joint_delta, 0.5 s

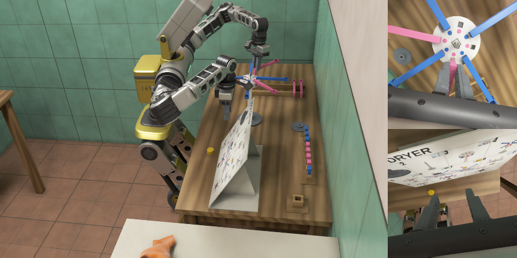R joints 148 69 -120 125 -60 99 55, 305 -276 317, 0 0 -100, -3 -100 0, 46. L joints 118 46 -103 105 117 -91 -80, 401 175 283, -8 -8 -99, -68 74 0, 11. Torso joints 355. Base. Camera 437 -1565 1165, -17 80 -58, 99 15 -8

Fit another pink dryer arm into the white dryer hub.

L482506493512482519509489 B500500500
